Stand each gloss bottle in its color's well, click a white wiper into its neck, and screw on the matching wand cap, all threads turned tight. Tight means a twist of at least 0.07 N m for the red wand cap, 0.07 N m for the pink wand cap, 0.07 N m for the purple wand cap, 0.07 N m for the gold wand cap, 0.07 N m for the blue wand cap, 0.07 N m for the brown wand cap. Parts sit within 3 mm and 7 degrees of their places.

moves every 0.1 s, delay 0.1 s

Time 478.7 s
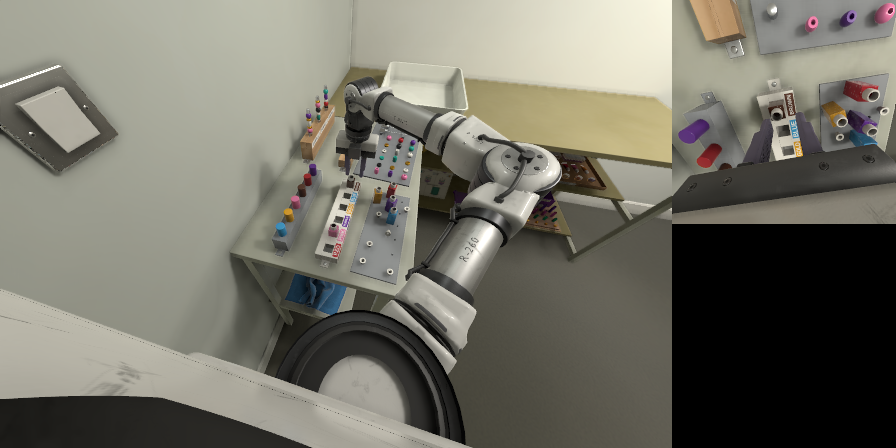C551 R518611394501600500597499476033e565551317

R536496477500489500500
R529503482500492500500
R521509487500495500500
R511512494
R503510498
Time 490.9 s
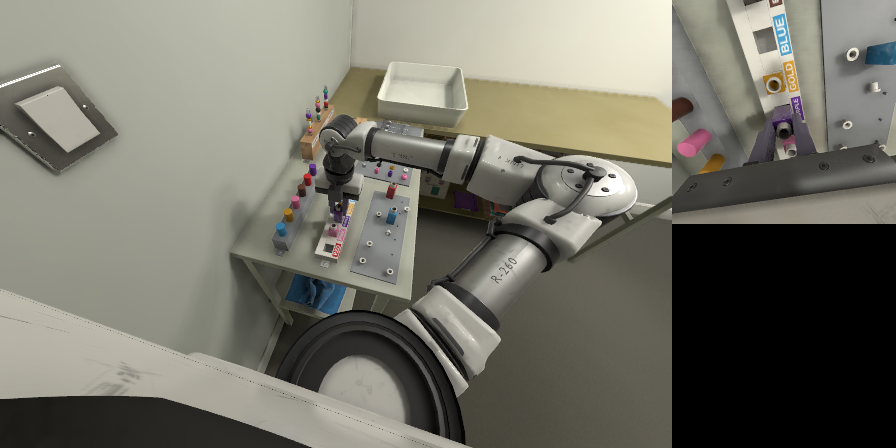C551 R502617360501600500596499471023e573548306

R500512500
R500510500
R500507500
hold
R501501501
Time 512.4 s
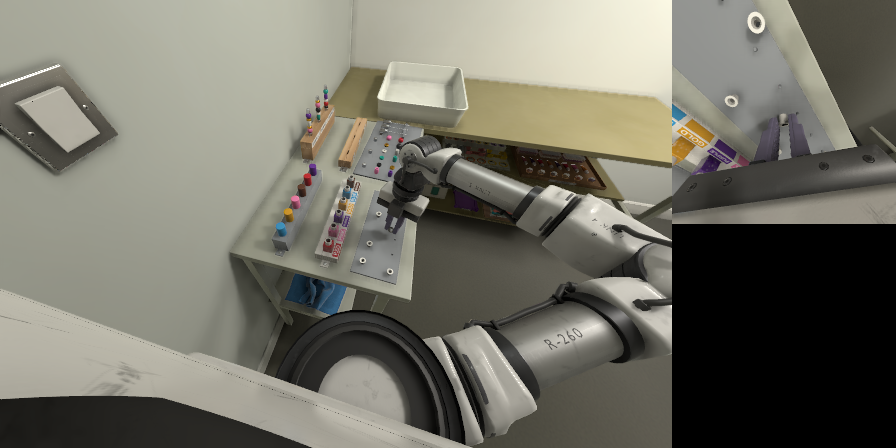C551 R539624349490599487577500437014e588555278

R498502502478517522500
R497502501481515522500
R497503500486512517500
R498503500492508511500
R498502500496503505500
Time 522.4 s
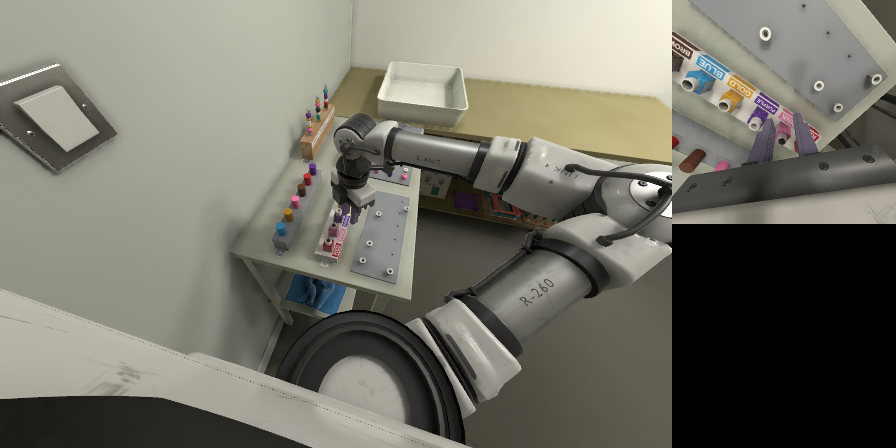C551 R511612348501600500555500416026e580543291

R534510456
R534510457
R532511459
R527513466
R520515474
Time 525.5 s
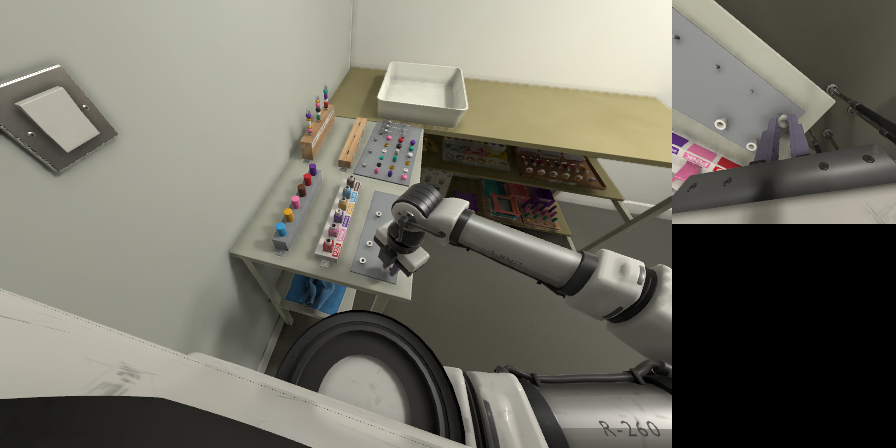C551 R532623318500600500555500416014e590550250

R462479516e494488547
R457481518e490488554
R455482518e485487556
R455482518
R457483518e481497553
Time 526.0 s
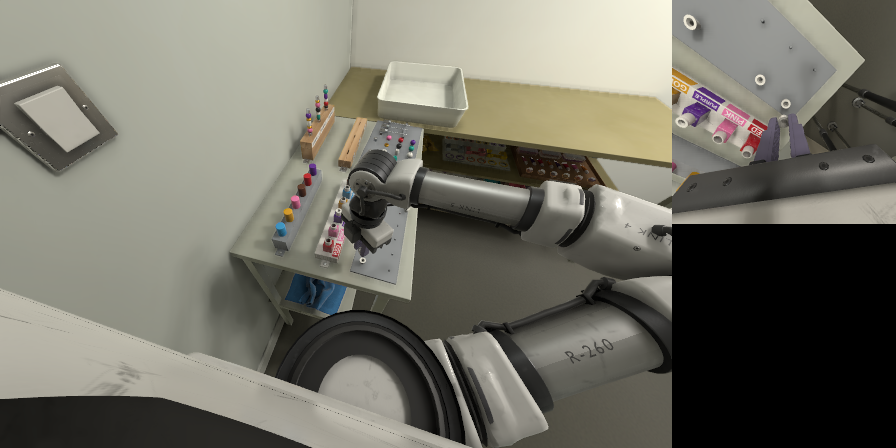C551 R512613327501600500555500416014e586543273

R460486517e482508551
R466493514e483507542
R473499511
R485505506500499500500
R494508502
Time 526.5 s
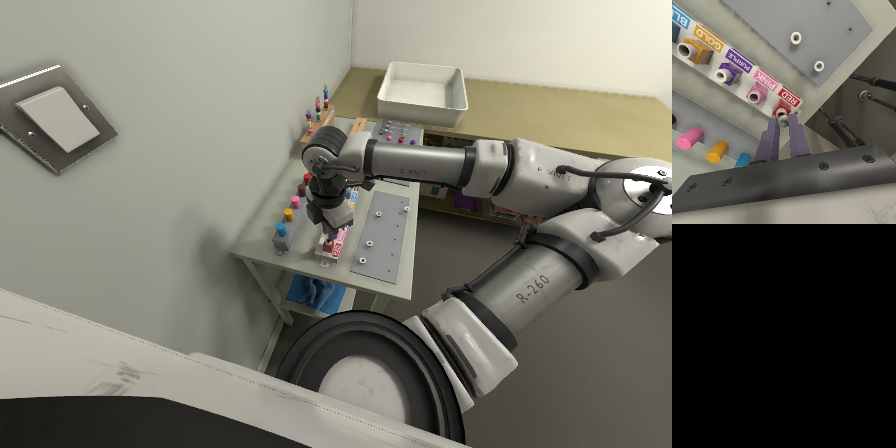C551 R495609335501600500555500416014e577542297

hold
R500502500
hold
hold
R501503500
R501507500500501500500
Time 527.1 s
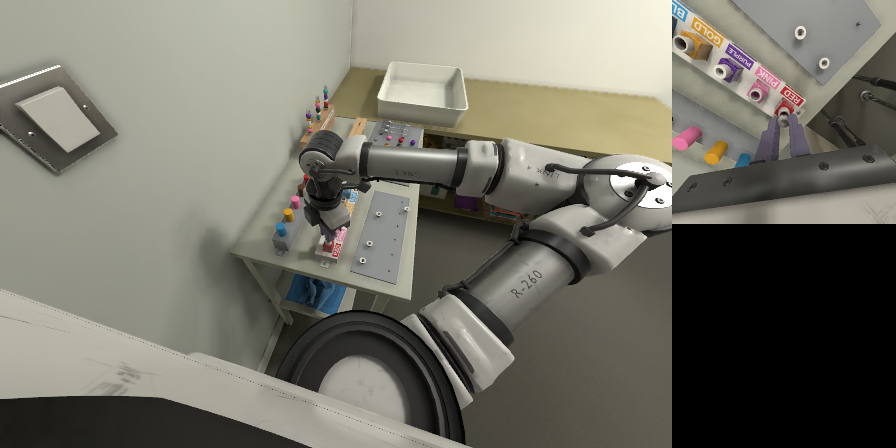C551 R494611336501600500555500417014e576543299

R500510500
R500511500
R500510500
R500509500
R500510500
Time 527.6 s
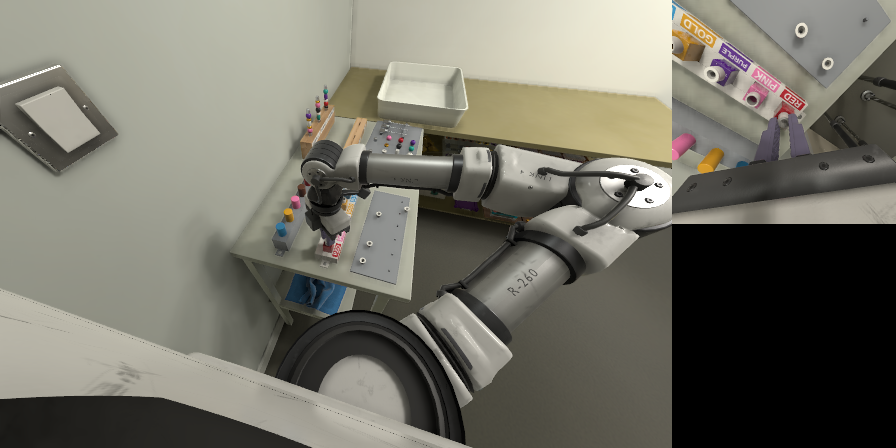C551 R495616336501600500555500416014e576545300

R500514500
R500515500
hold
R500508500
R500500500
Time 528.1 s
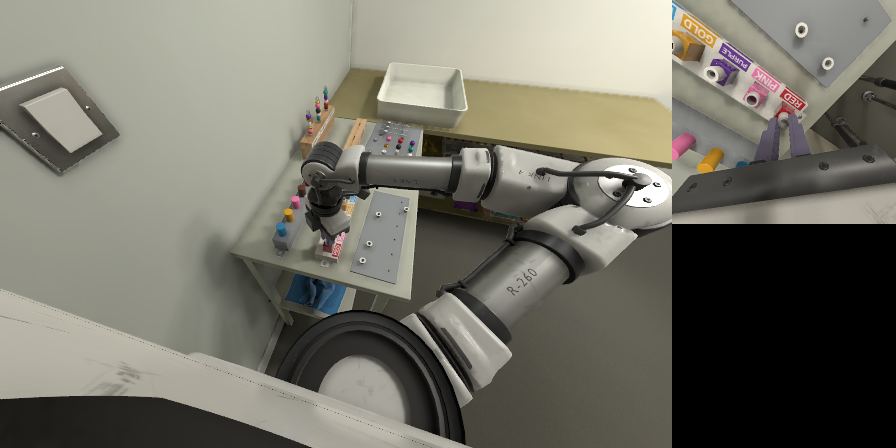C551 R495616336501600501555500416014e576545300

R500495500
R500492500
hold
hold
hold
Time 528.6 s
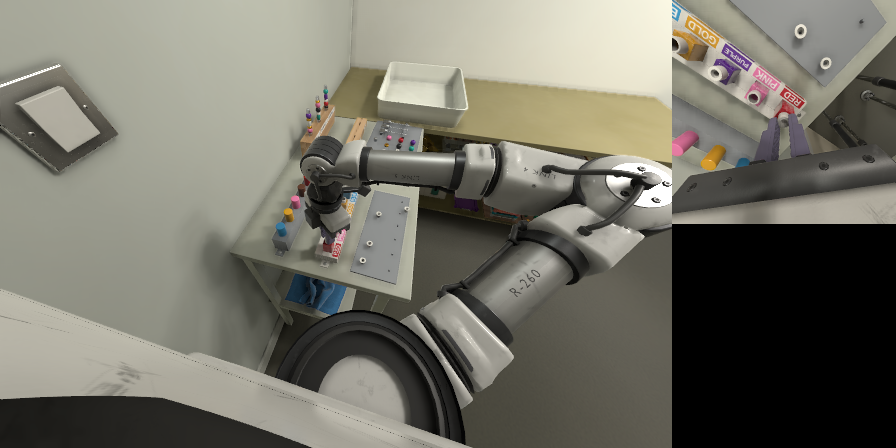C551 R495613336501600500555500416014e576543299

R500504500
R500508500500500500512
R500507500
hold
hold
hold
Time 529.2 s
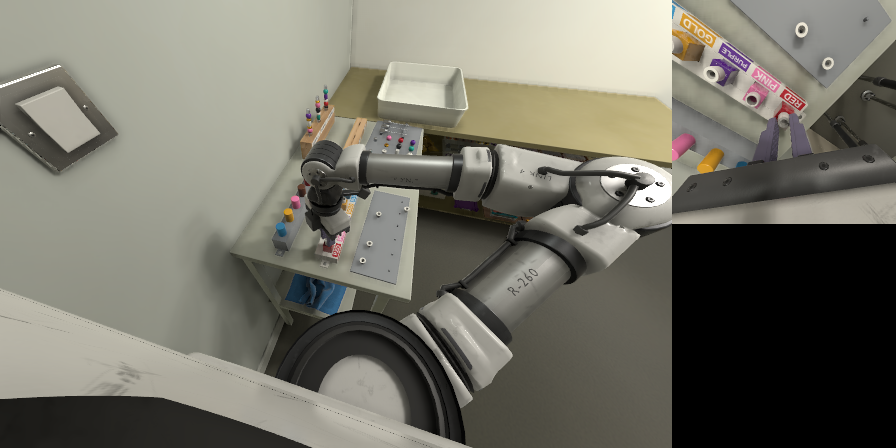C551 R495616336501600500555500416024e576544299

hold
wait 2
R502494499
R506489498
R519492493
R532501488e522509464
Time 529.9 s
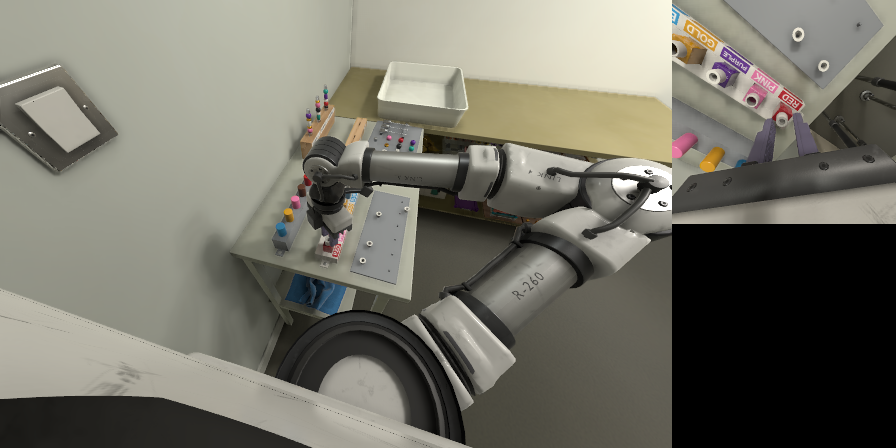C551 R496613335501600500555500416026e577543298

R541510485
R541516485
R534519487
R524520490
R513517495
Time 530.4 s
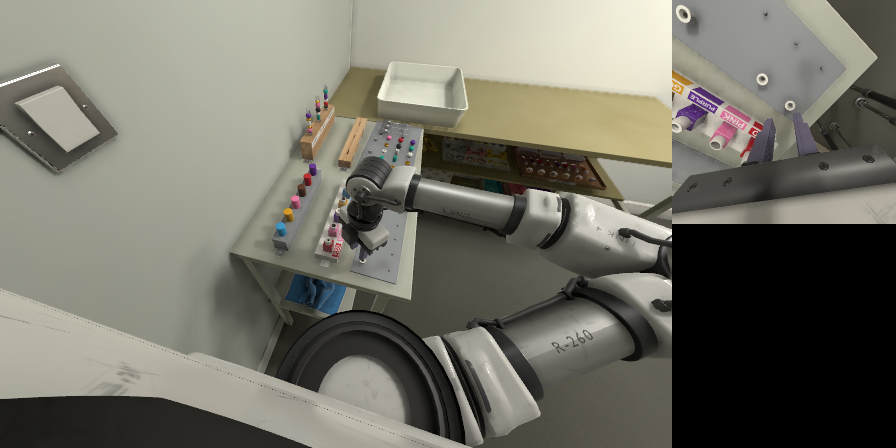C551 R514619327500600500555500416026e587549277

R505512498
R501507500
hold
hold
hold
R500504500
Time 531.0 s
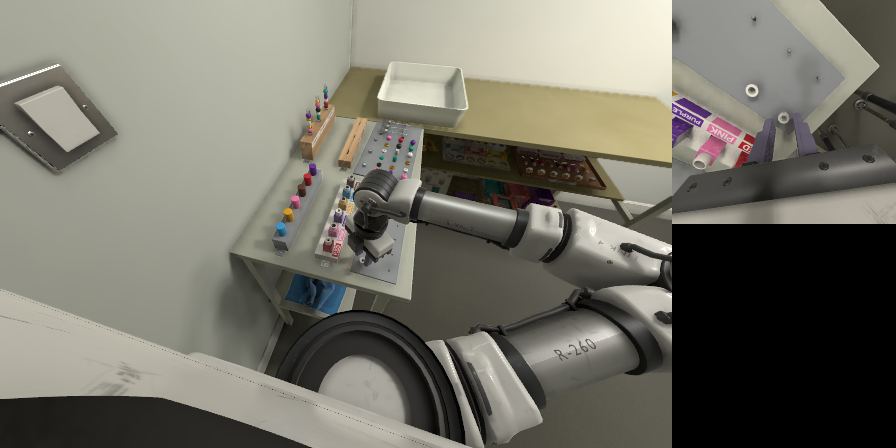C551 R517624326500600500555500416026e588552273

R500508500
R500508500499499500500
R500505500
R500503500500500500500
hold
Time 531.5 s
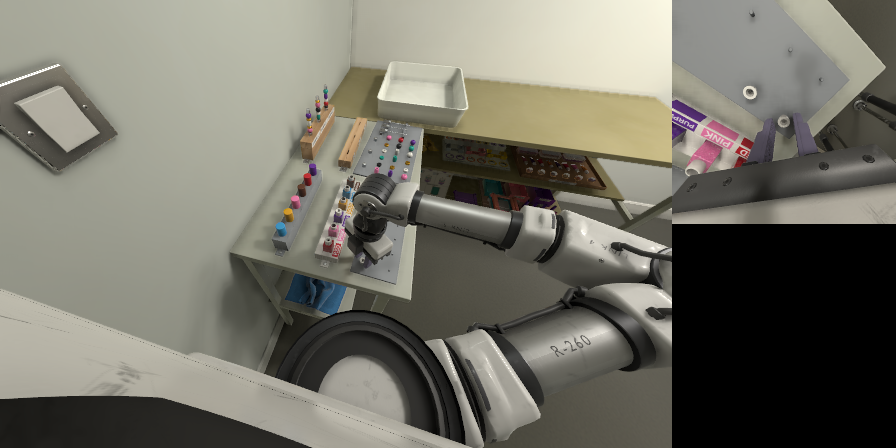C551 R517627326500600499555499417026e588553274

hold
R500500501500500500480
hold
R500500500
hold
hold
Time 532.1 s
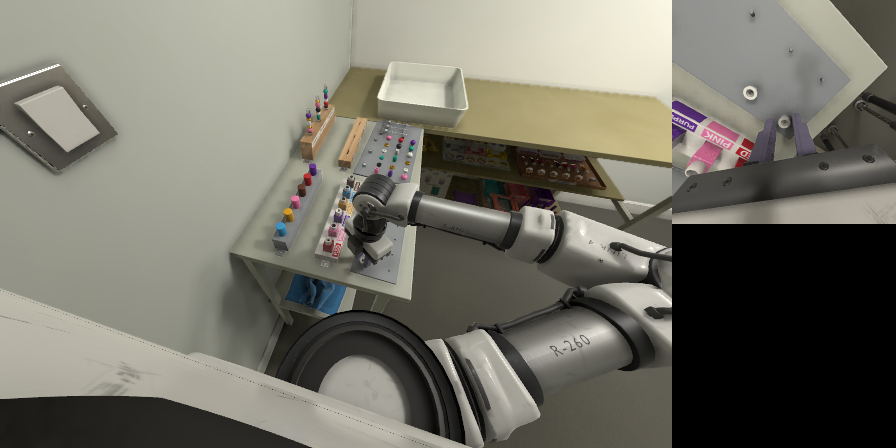C551 R517627326500600499555499417016e588553274

hold
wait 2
R500494500
R498487502
R492480509
R484476518
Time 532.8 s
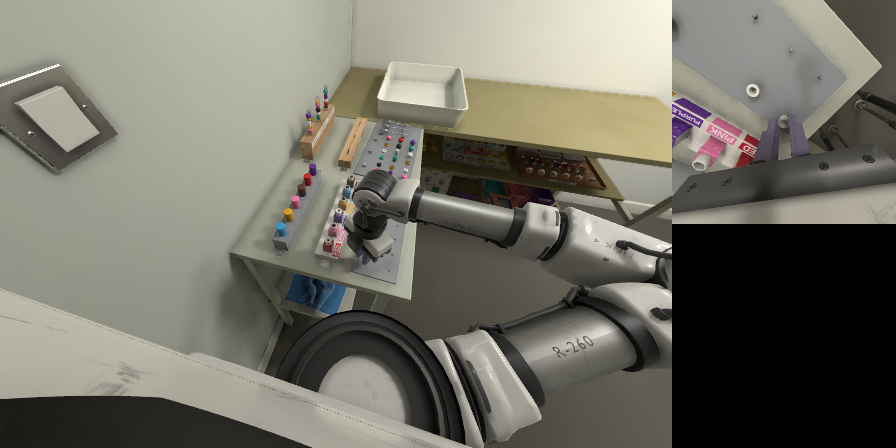C551 R516623327500600500555499417015e588552274

R476475525
R472475529
R472477530e480491540
R474480528
R478488524
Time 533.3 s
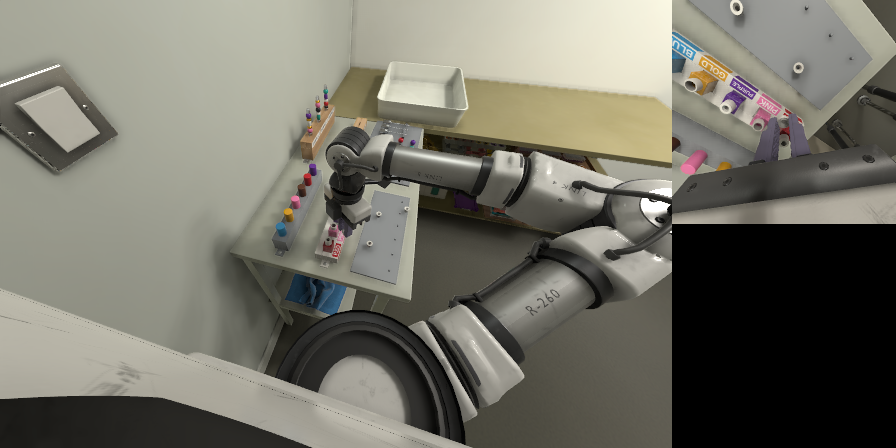C551 R504611341501600499555499417015e581546291

R482496519
R490504511
R496507504
R500506500
hold
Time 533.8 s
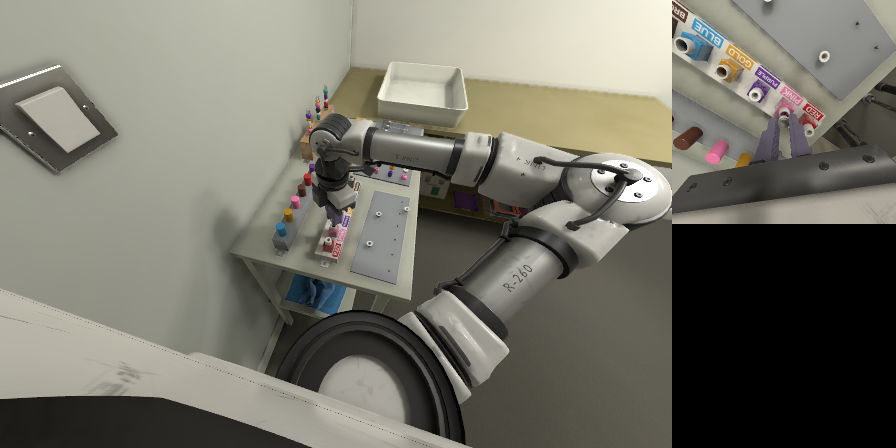C551 R498611348501600500555499417015e575545301

hold
hold
R500503500
R500506500
R500509500
R500510500
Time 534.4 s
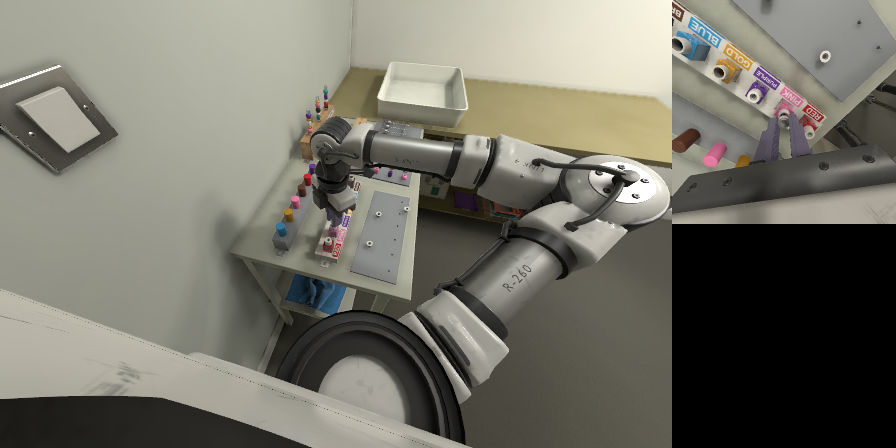C551 R498612348501600500555499417015e575545302

R500511500
R500510500
R500510500
R500514500
R500516500
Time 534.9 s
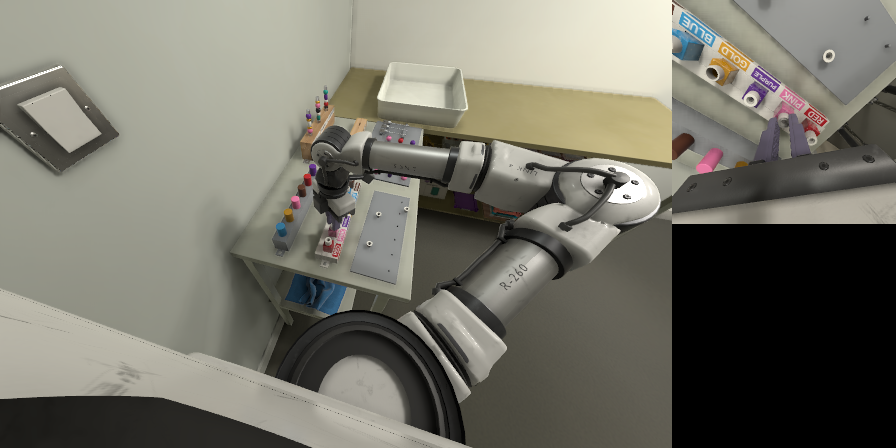C551 R498616348501600500555500417015e575547303

hold
R500508500
R500500500
R500495500
R500492500
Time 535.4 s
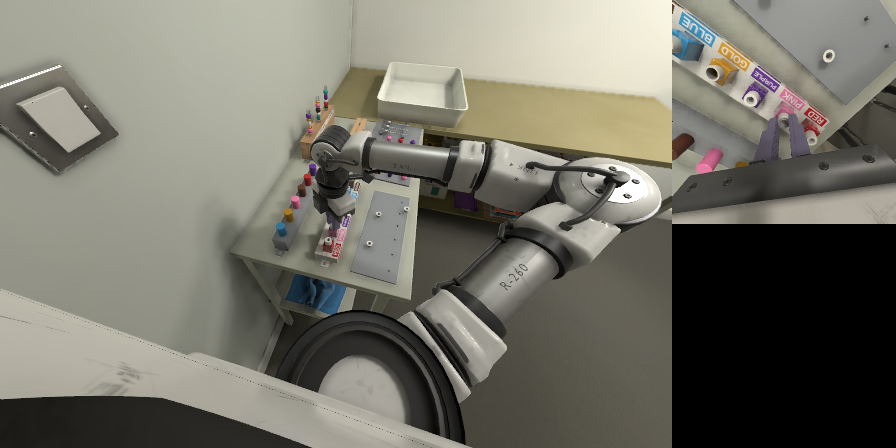C551 R498616348501600500555499417015e575546302

R500493500
hold
hold
hold
R501505500
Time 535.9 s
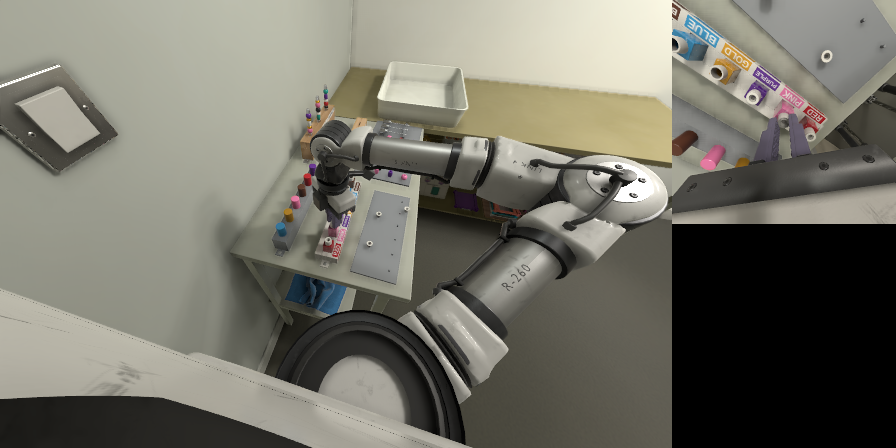C551 R498613348501600500555499417015e575545302

R501509500500500500511
hold
R500502500
hold
hold
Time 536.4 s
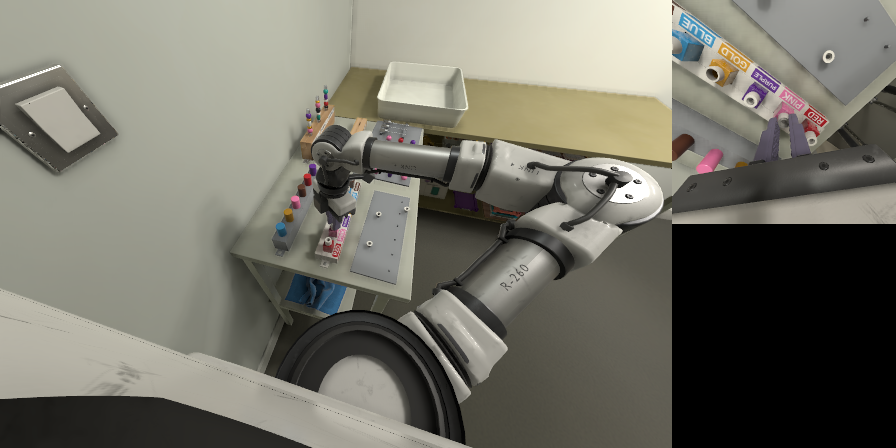C551 R499616348501600500555499417022e575546302

hold
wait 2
R502494499
R506488498
R521492494e513501479
R536501489e521506466
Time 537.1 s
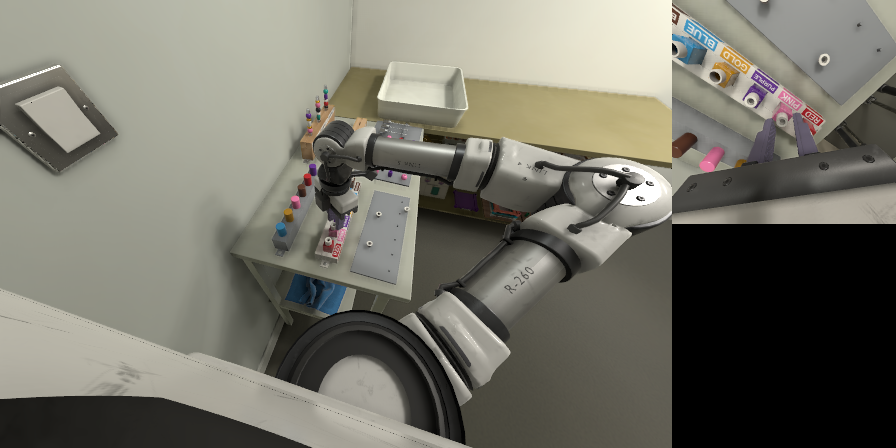C551 R500613347501600500555499417026e576545301

R544511486e525511458
R544516486e523512457
R537519489
R527519492
R515517496
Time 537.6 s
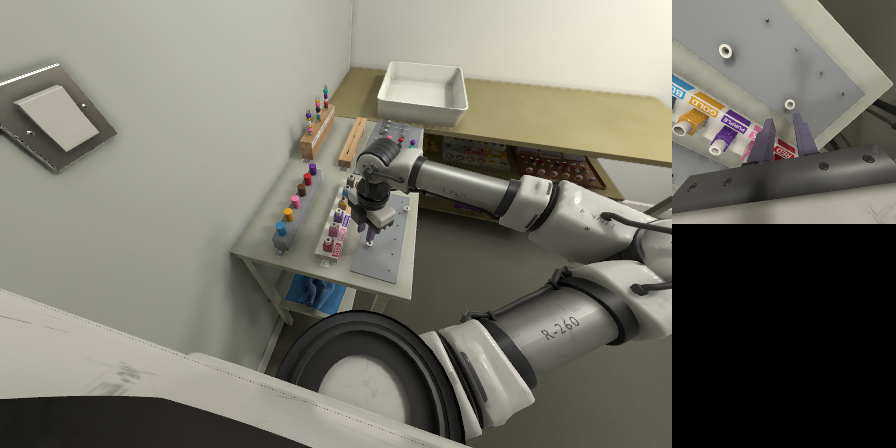C551 R520619340500600500555499417026e586550281

R506513498
R501507500
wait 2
R500500500
R500501500
R500505500
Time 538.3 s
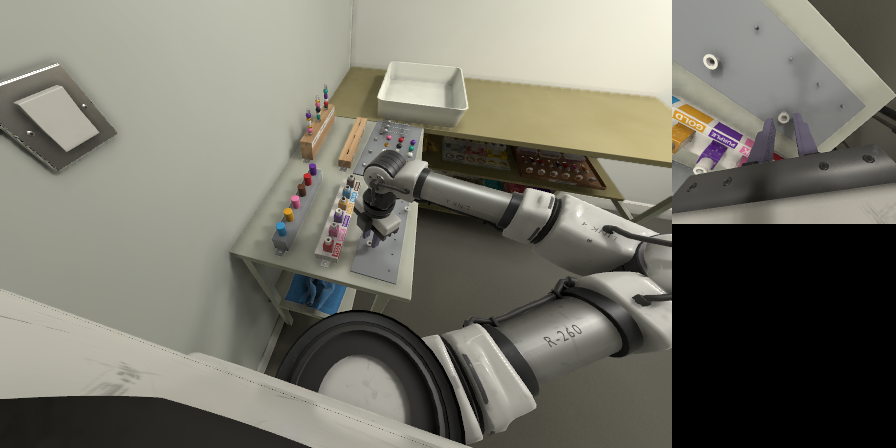C551 R523623339501600499555499417026e587553278

R500508500
R500508500
R500506500
hold
hold
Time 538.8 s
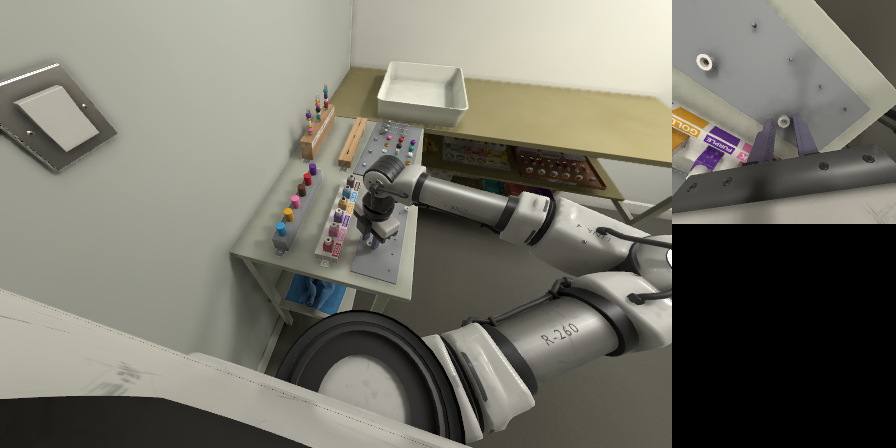C551 R523626339501600499555499417026e587554278

hold
R500500500501501500481
hold
R500500500500500500500
hold
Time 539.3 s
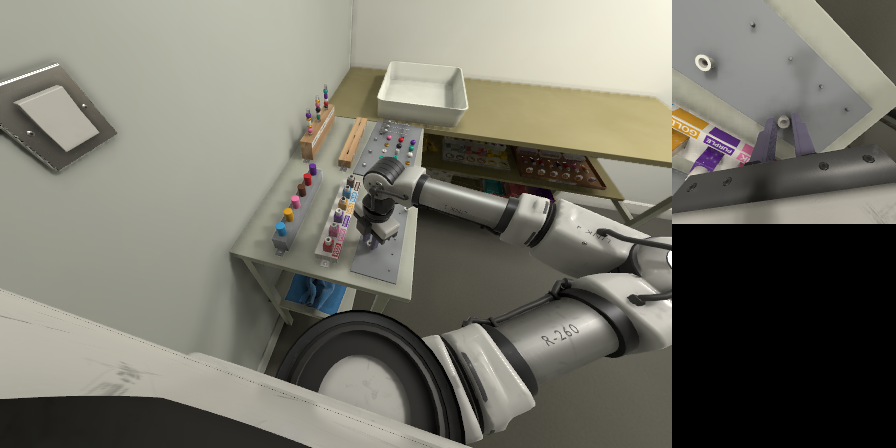C551 R523627339501600500554500416016e588554278

hold
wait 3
R499493501
R497485504
R491478516
R484476529
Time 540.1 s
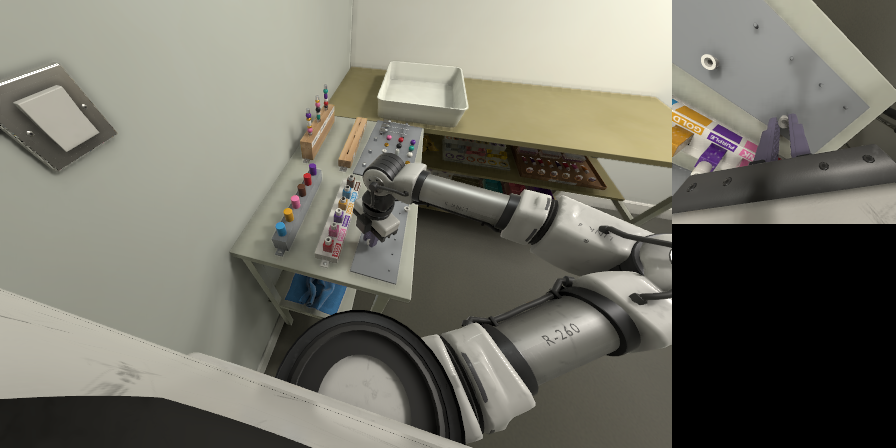C551 R522624340501600500555500416014e587553279

R478476539
R476477543
R476478544
R476480542
R479487537
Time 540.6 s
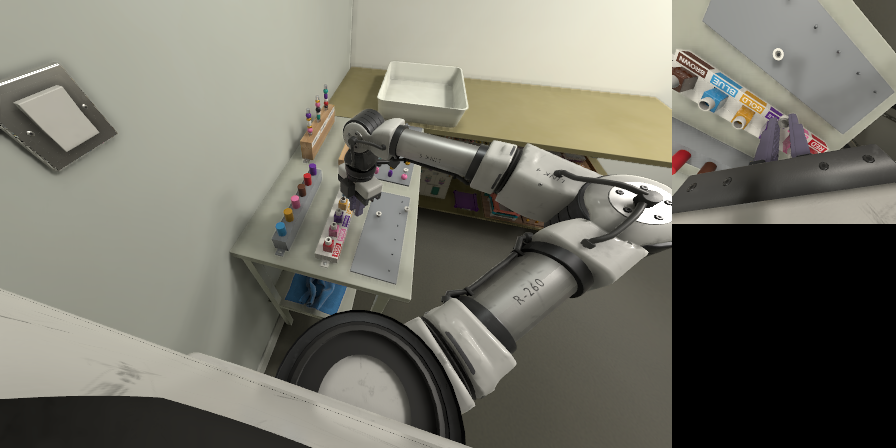C551 R513612359501600500555499416014e578547298

R484494530e482503526
R491503518
R496508507
R500507501
R500503499
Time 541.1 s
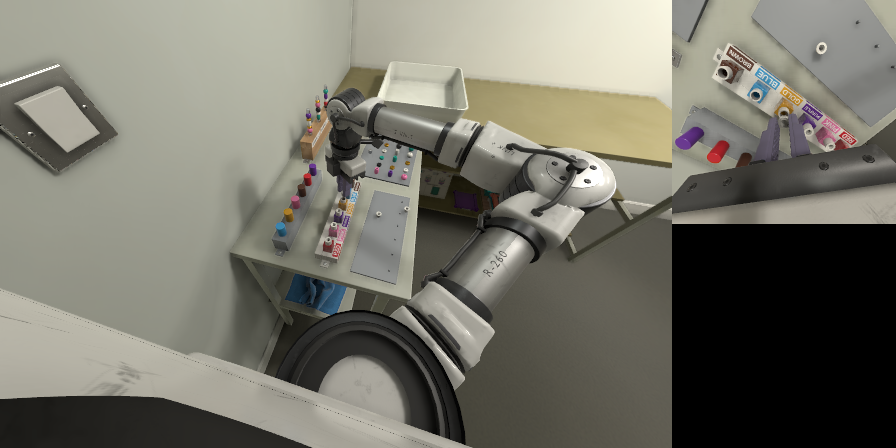C551 R506610372501600500555499416014e570548310

hold
hold
R500503500
R500507500
R500510500
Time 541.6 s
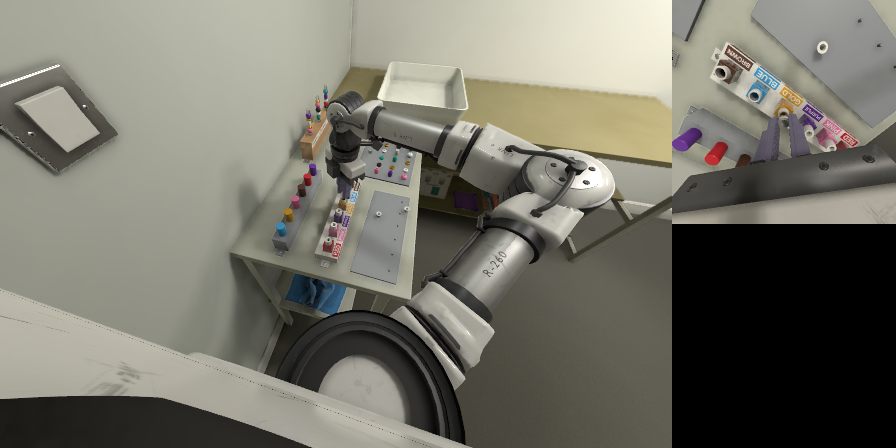C551 R506611372501600500555500416014e570549310

R500511500
R500510500
R500510500
R500512500
R500516500
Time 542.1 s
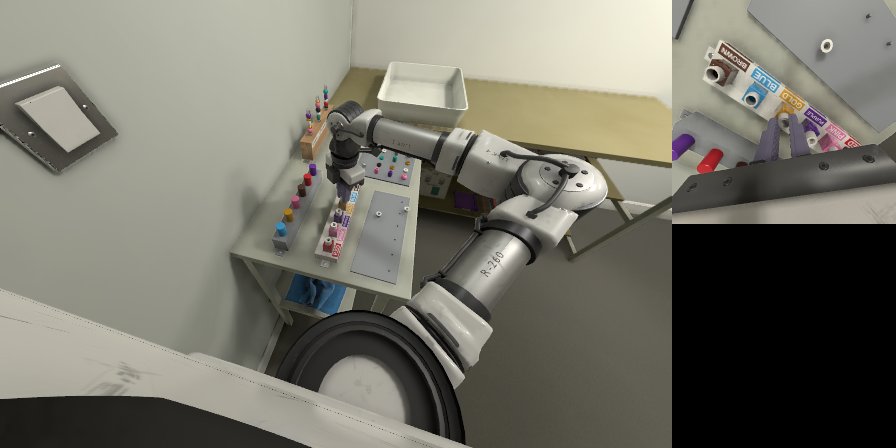C551 R506616372501600500555500416014e571551310

R500518500
hold
R500509500
R500500500
R500495500
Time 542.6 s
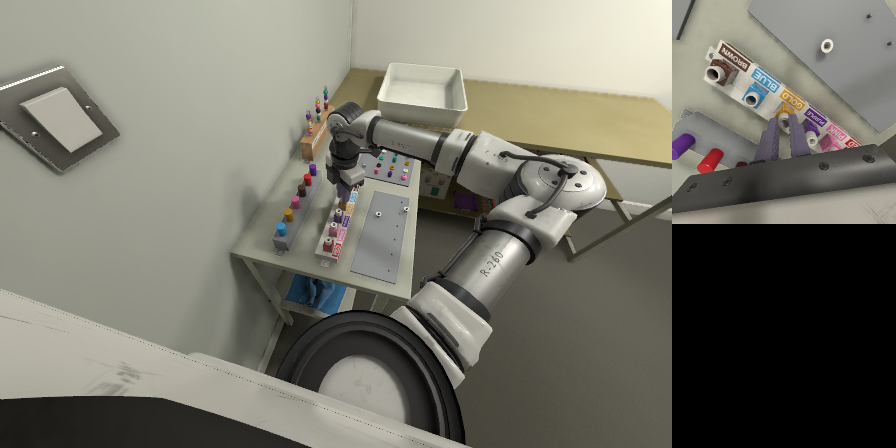C551 R506616373501600501555500416014e571551311

R500492500
R500493500
hold
hold
hold
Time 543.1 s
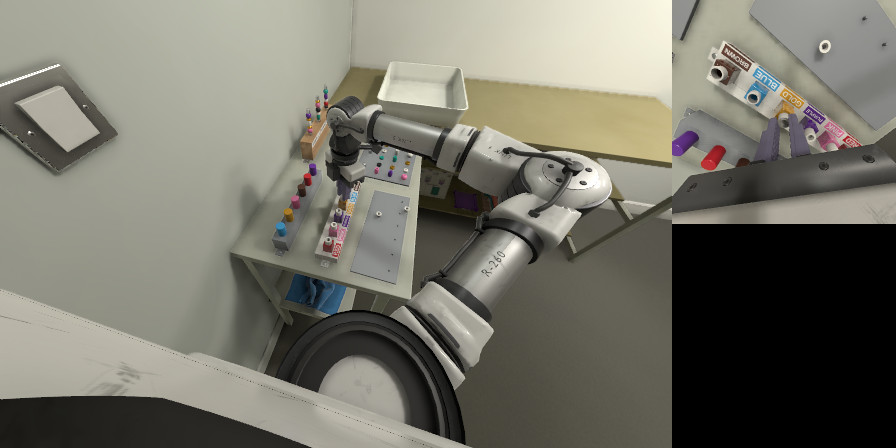C551 R506613372501600500555500416014e570549310

R500504500
R500508500500500500511
R500507499
R500503499
hold
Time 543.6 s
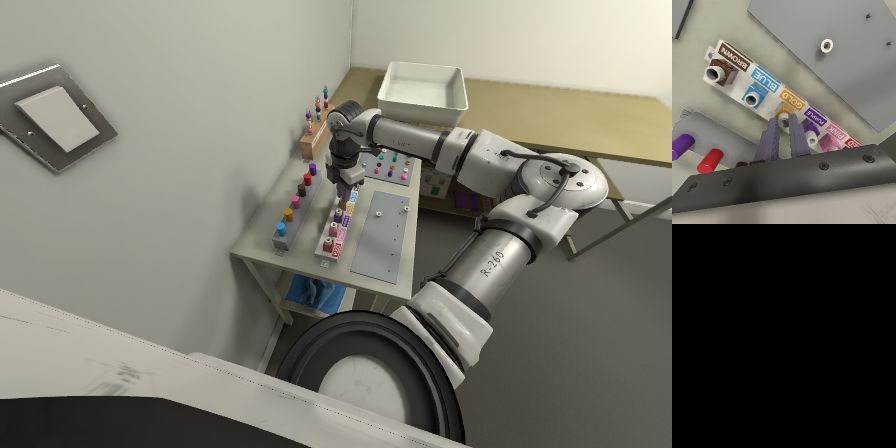C551 R506615372501600500555500416014e571550310

hold
hold
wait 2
R503494500
R509490499
R524495496
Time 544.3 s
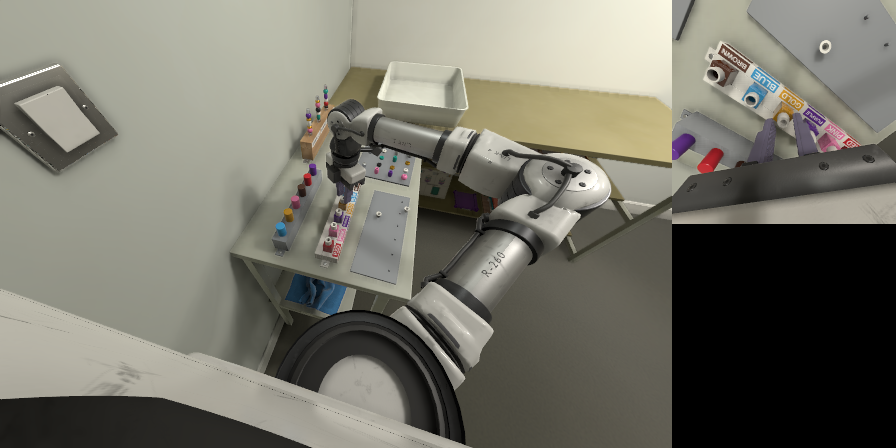C551 R507614372501600500555500416025e571550309

R539504492
R548511491
R548513491
R541516492
R530518494
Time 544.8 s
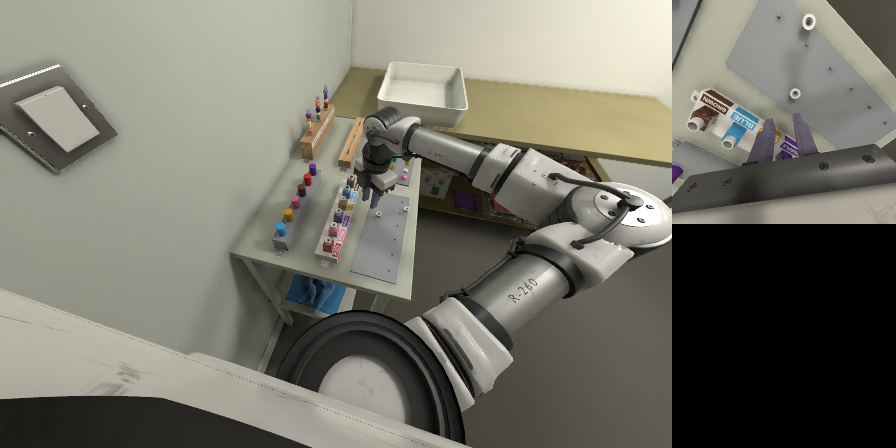C551 R527617367501600500555500416025e580551297

R516516497
R506513499
R501508500
hold
hold
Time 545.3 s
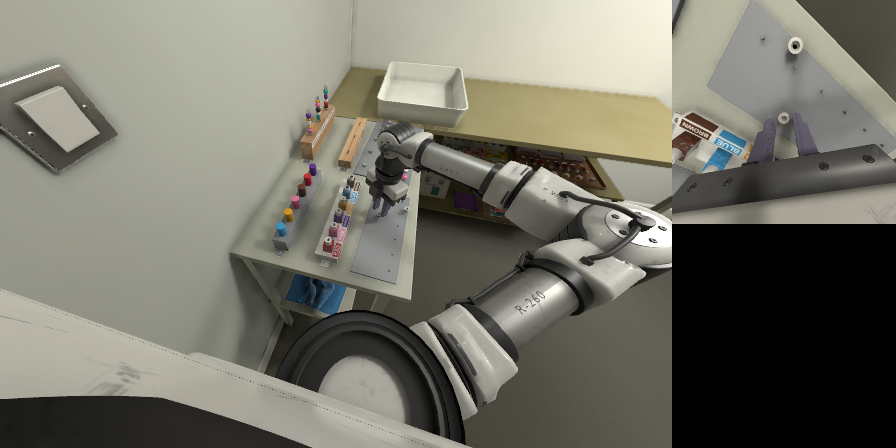C551 R533624366501600500555499416025e583555292

hold
R500504500
R500508500
R500508500
R500506500e502507499
hold
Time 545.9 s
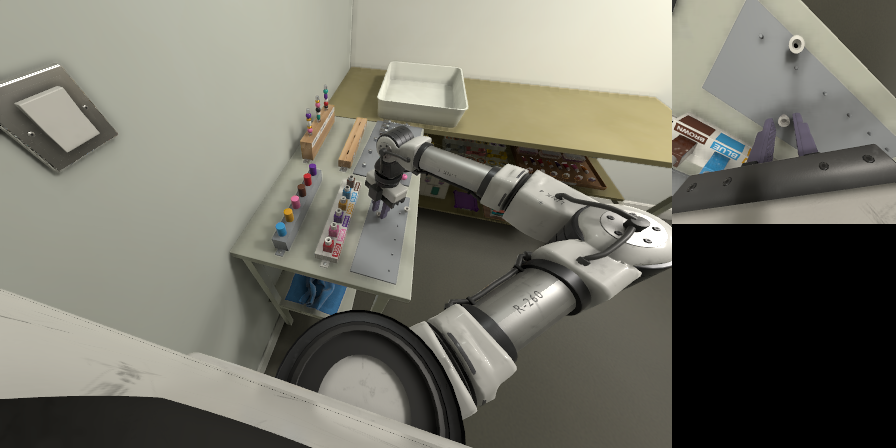C551 R533626366501600500555500416025e583556292

hold
hold
R500500500500500500481
hold
hold
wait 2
